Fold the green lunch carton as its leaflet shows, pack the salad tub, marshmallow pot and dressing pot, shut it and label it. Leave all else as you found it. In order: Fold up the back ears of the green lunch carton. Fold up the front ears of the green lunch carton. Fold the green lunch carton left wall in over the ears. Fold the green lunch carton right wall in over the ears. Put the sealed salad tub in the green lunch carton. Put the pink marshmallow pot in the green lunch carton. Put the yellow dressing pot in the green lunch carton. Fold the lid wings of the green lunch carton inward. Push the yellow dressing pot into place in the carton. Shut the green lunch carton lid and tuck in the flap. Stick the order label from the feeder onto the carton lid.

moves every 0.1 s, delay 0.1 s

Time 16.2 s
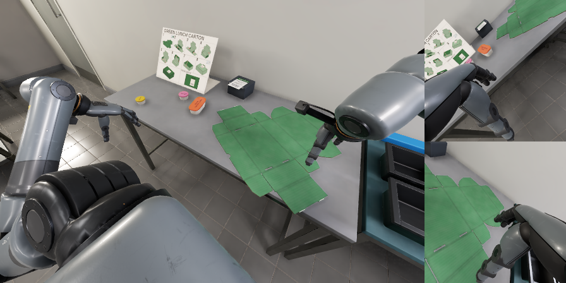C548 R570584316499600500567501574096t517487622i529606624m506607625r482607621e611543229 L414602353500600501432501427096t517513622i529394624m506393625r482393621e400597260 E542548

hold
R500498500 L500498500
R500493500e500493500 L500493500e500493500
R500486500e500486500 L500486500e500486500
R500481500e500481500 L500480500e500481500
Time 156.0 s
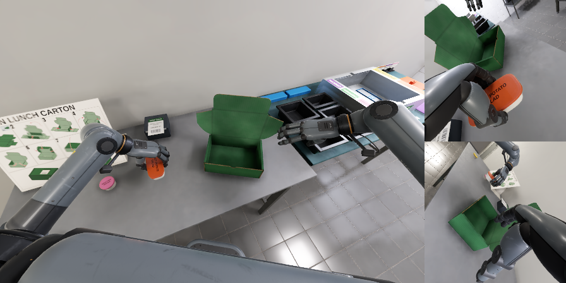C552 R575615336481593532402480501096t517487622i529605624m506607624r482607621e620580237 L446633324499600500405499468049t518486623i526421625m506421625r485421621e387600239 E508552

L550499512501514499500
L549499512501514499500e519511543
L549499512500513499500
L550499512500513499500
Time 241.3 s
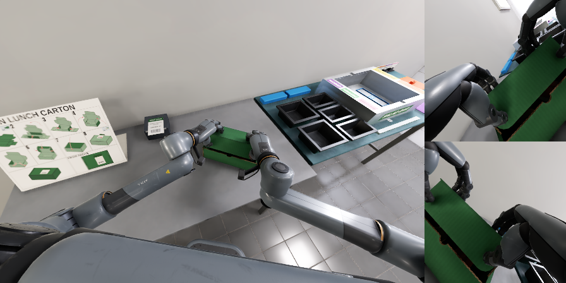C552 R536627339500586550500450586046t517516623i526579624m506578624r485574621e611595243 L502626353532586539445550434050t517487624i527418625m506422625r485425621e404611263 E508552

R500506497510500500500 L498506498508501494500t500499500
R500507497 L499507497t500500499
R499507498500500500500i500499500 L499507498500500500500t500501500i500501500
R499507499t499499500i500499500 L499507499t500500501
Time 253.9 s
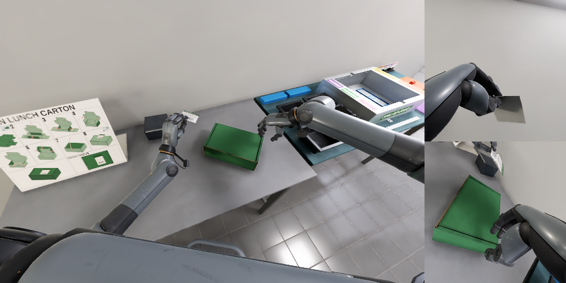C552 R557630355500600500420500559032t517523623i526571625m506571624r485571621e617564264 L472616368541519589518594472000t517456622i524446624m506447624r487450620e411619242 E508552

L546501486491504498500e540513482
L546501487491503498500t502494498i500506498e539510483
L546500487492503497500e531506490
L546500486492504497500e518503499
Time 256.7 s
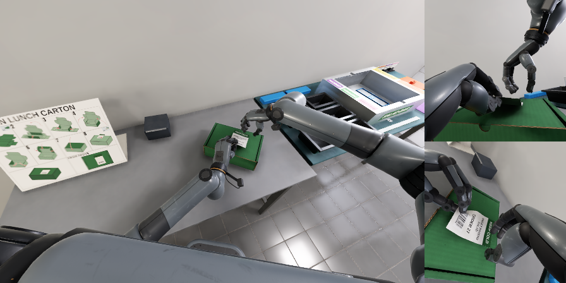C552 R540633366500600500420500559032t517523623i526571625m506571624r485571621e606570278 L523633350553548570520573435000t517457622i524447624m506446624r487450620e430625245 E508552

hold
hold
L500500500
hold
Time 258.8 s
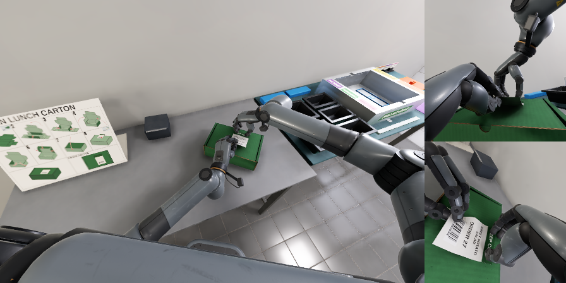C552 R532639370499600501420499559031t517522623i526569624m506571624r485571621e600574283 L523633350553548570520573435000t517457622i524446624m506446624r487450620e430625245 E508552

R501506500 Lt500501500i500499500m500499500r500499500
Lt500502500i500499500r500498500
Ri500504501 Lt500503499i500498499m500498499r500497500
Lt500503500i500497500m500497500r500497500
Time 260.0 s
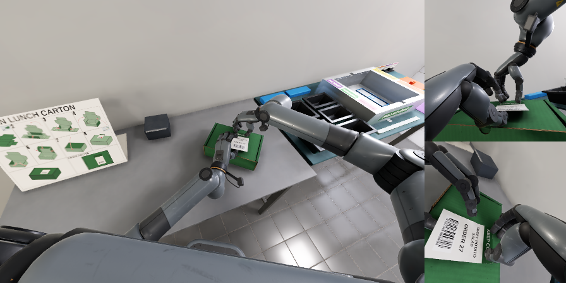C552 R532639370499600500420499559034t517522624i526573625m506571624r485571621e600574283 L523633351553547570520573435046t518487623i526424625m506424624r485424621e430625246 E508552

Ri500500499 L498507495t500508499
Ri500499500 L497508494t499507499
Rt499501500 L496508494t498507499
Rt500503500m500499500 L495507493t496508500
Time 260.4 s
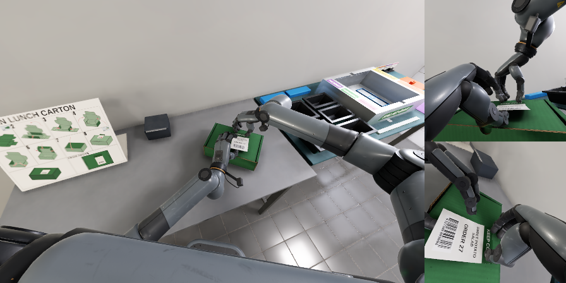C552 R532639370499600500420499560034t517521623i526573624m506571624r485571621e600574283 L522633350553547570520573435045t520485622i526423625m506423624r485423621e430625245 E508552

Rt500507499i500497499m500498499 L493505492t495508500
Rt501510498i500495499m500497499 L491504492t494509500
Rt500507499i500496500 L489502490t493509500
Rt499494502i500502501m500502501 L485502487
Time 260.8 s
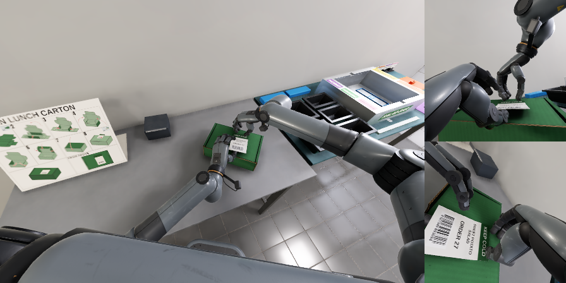C552 R532639370499600500420499560025t518528622i526569624m506569624r485571621e599574283 L520633347553548570520573435044t520484623i526423625m506423624r485423621e427624242 E508552

Rt498490502 L481502486500501501500t494508500
Rt498489502i500504501 L481505493500505506500t494508500
Rt497491502i500503501 L483506500501510510500
Rt497493501i500502500 L483507505501513512500t493508500
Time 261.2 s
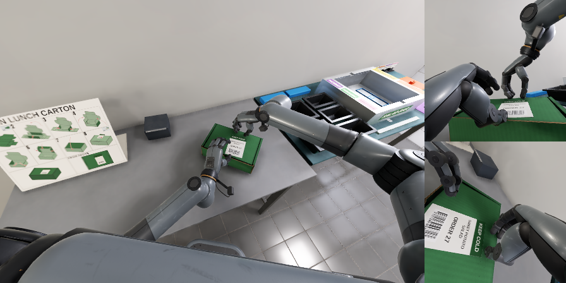C552 R532639370499600500420499560029t519525623i526570625m506571624r485571621e599574283 L514633343554549568516574435044t519483623i526423625m506423624r485423621e420622239 E508552

Rt497493501i500502500 L483508506501514513500
Ri500501500 L486505507502514513500t497504500
Rt497495500i500499500 L488503507502514512500t502496501
L488503506501514512500t504494501
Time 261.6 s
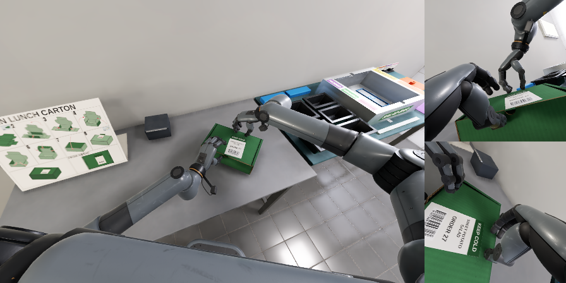C552 R532639370500600500420500560034t518521624i526572625m506571625r485571621e600574283 L508636344557557559490576436050t512490623i526423625m506423624r485423621e404614250 E508552

L487504507501513512500
Rt496496500 L485506512503509513500t502497500
Rt497497500i500498499 L485510515504505514500
Rt497498500 L488512514503502513500
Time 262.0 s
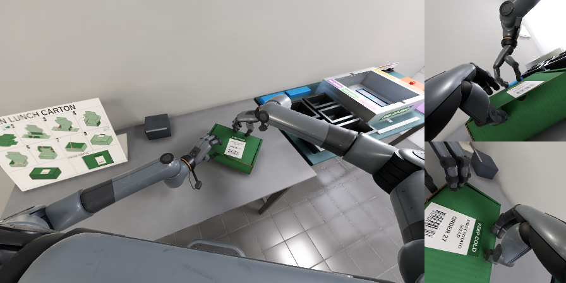C552 R532639370499600500420499560035t517520624i526572625m506571625r485571621e600574283 L502638347555566551464574443045t516485624i526423625m506423624r485423621e392601264 E508552

Rt499502500i500497500m500499500 L491513511502501510500
Rt501507499i500497500m500498499 L496511506501500505500
Rt501509498i500496499m500497499 L499509503t500499500
Rt501508499i500497499 L501506501
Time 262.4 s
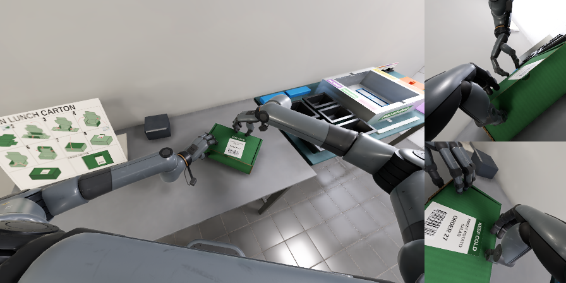C552 R532639370500600500420500560032t517522623i526570625m506571624r485571621e600574283 L498643351546572552453570446045t517484624i526423625m506423624r485423621e390595271 E508552

Rt500505499
Rt499498501i500504501m500502501
Rt499497501 Lt500498500
R500504500t499493501i501506501m500505501r500503500
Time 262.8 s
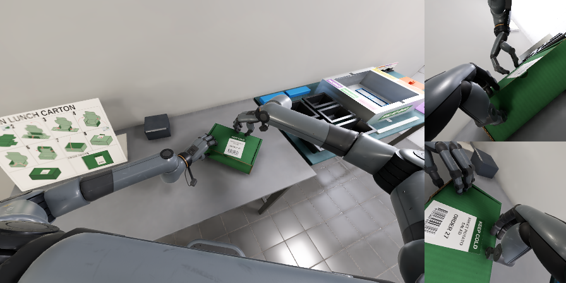C552 R533639370500600500420500560027t517525623i525567624m506569624r485571621e600574283 L498644351546572552453570446045t517484624i526423625m506422624r485423621e391596270 E508552

R501500500t499487501i501512501m500510501r499508500 L501502502
R500495499500499500500t500479500i502519500m500516500r499513500 L501503502
R498494497500497500500t500475499i502523499m500523499r499516500 Lm500502501
R497496494500495500500t500487499i501512499m500514499 Li500500499
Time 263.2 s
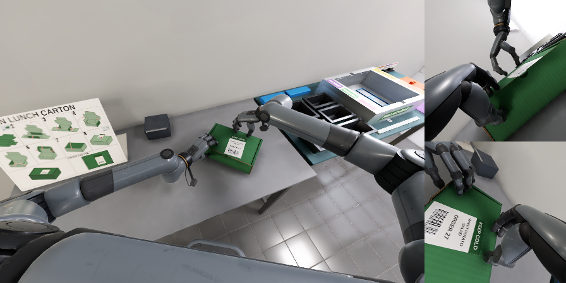C552 R532638369500600500419500559049t516513624i527580625m506578625r485578622e600574283 L498644351546571552453570446045t517484624i526423625m506422624r485423621e391596270 E508552

R496499493500494500500t500497500i500503500m500506500r499507499e502496500 Lt500498499
R496500493500494500500m500499500 Li500501499
R496499493500494501500
R496500493499494501500m500499500 Li500500501m500503500
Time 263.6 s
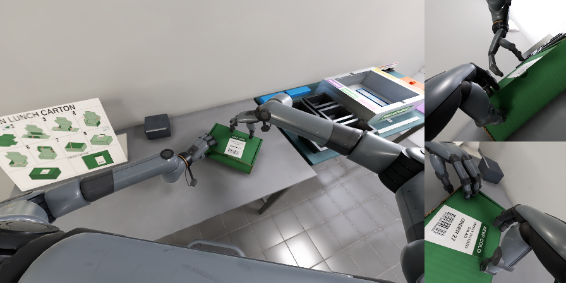C552 R531637367500600501415500552074t517501623i528591625m506592624r484590621e601572283 L498644351546571553453570446044t517483623i526423624m506422625r485423621e391597270 E508552

R496500493499494500500 Lt500499500
R496500493500494500500 Lm500504499
R496499493500494500500
R496500493500494500500
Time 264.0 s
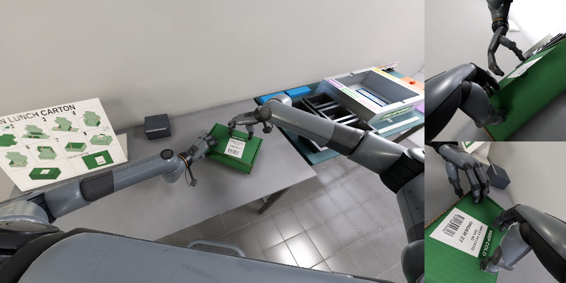C552 R529636363499600500410499544072t517502624i528590625m506591624r484590621e601572282 L498644351546571553453570446044t517483623i526423625m506422625r485423621e391597270 E508552

R496500493500494500500 Lt500499501
R497500493499494500500 Lm500504500
R498501496
R498504498500499499500 Li500501499
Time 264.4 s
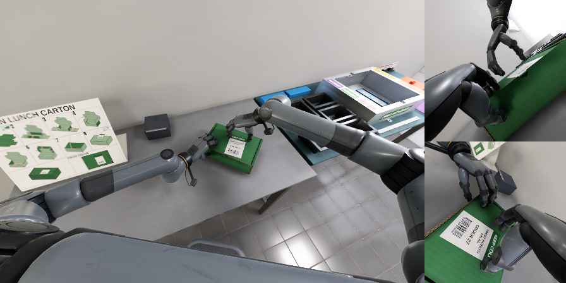C552 R527636360499600500407499536072t517503624i528590625m506591624r484590621e602572282 L498644351546571553453570446044t517483624i526423625m506422625r485423621e391597270 E508552

R499505499 Lm500505499
R499505499
R499505499
R499504499 Li500500501m500505499
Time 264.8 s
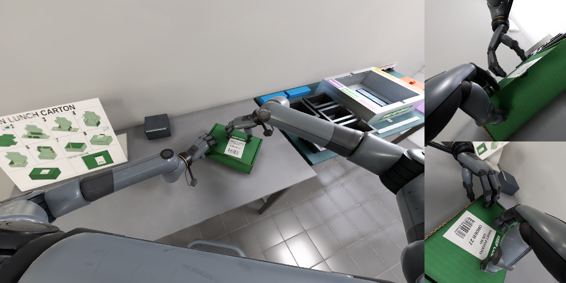C552 R527638359500600500406500535072t517503624i528590625m506591624r484590621e601573282 L498644351546571553453570446044t517483624i526423624m506422625r485423621e391596270 E508552

R500502500
Lm500506499
R500501501 Lt500500499
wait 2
Lt500499500
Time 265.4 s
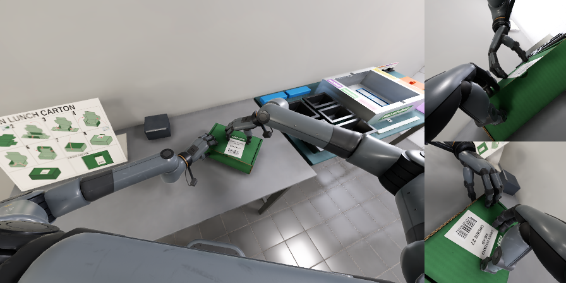C552 R526639358500600500406500535072t517503624i528590625m506591624r484590621e601573282 L498644351546571553453570446045t517484623i526423625m506422625r485423621e391596270 E508552

Li500500499m500506499
R500502501500500501500
hold
R500502501
hold
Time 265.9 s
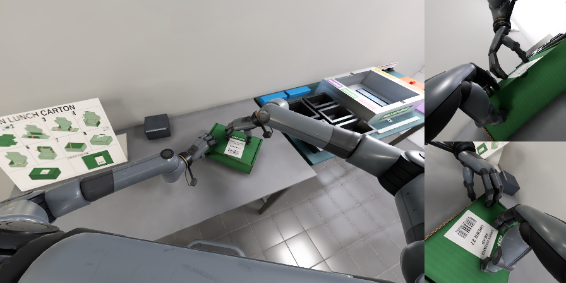C552 R526639359499600500406499535071t517503624i528590625m506590624r484590621e601574282 L498644351546571553453570446045t517484623i526423624m506422625r485423621e391597270 E508552

Li500500501
Lt500498500
Rt500505500i500495500m500495500r501494500 Lm500507499
hold
Ri500495500
Rt500505500i500497500m500496500
Rt500502500i500499500m500499500r500497500
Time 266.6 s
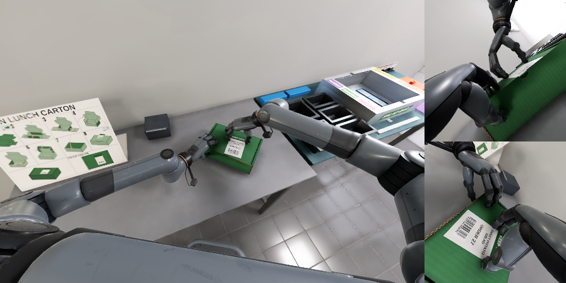C552 R526639359499600500406499535064t517505624i527585625m506587624r484585621e601574282 L498644351546571553453570446044t517484623i526423625m506422625r485423621e391597270 E508552

Rt500505500i500498500m500498500r500496500 Li500500499
hold
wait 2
Lt500498501i500500501
hold
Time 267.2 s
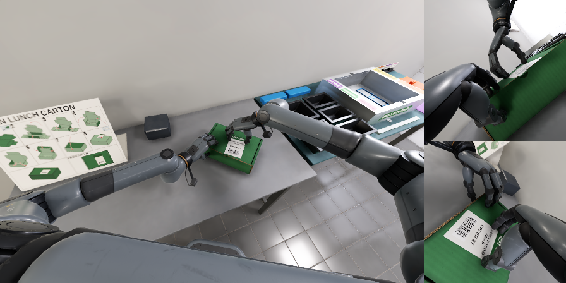C552 R526639359499600500406499535060t517508623i527583625m506587624r484581621e601574282 L498644351546571553453570446044t517484623i526423624m506422625r485423621e391597270 E508552

hold
Lt500498500m500508498
R500501500
Rt500505500i500497500m500496500r500499500
Rr500497500 Lt500498499
Rt500505500i500497500m500497500
Rt500504500i500497500m500496500
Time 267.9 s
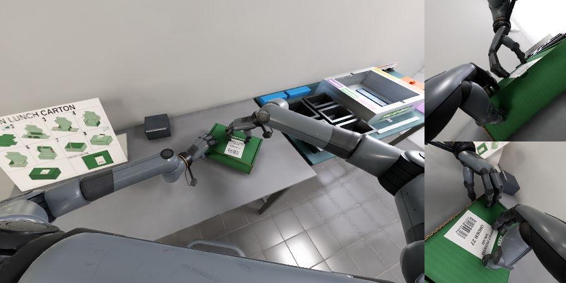C552 R526639359499600500406499535055t517512624i527581625m506584624r484580621e601574282 L498644351546571553453570446044t517484624i526423625m506423625r485423621e391596270 E508552

Rt500504500i500497500r500497500
Rr500497500
hold
R500501501t501504500i500497500m500497500r500501500 L500500501500500500500
Rt501504500m500497500
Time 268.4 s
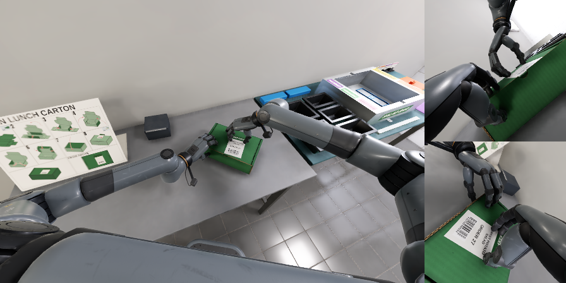C552 R526639359499600500406499535049t517514624i526578625m506581624r485576621e601574282 L498644351546571553453570446044t517484623i526423625m506423624r485423621e391597270 E508552

Rt500504500i500497500m500497500 L500501501
Rt500505500m500497500
Lm500505499
Rt500499500i500502500m500500501 L500502501m500504499
R498502501t500499500i500503500m500501500 L500504500499500501500
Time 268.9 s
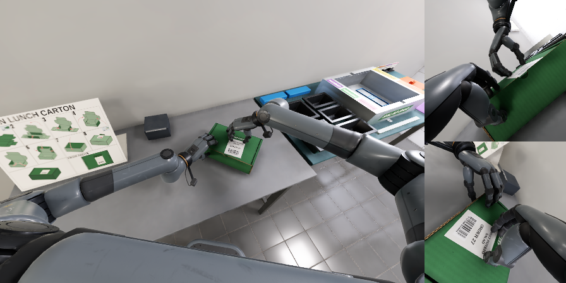C552 R527639359500600500406500535042t517517624i526575625m506576624r485577621e601574282 L498644351546571553453570447044t517484623i526423625m506425624r485423621e391596270 E508552

R498503501m500501500 L500506500498500501500t500497500
Lm500504500
Lt500497500
L500505501
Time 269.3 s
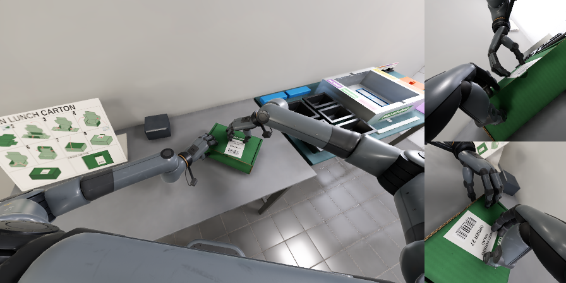C552 R526639359500600500406500535046t516515624i526577625m506577624r485577621e601574282 L498644351546571553453570446043t517483624i526423625m506423624r485423621e391596271 E508552

Lt500498500
R500501501t501505500i500496500m500496500r500496500 L500503501t500502500i500497499m500501500r500496500
R500496501500501501500t500506500i500495500m500495500r500495500 L499496498t500509500i501490499m500494500r499491500
R503492504500503501500 L499489496t500517500i501486500m500486501r499486500
